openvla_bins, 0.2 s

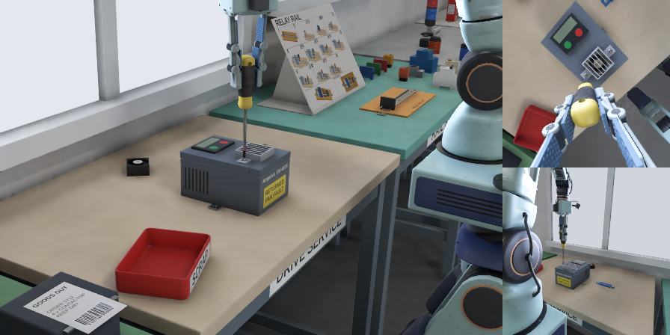R -9 -174 1314, -2 93 36, 87 -16 47, 30. Base. Camera 593, 3 -93 -36

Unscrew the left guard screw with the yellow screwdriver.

127 128 129 127 214 161 41 128 128 128
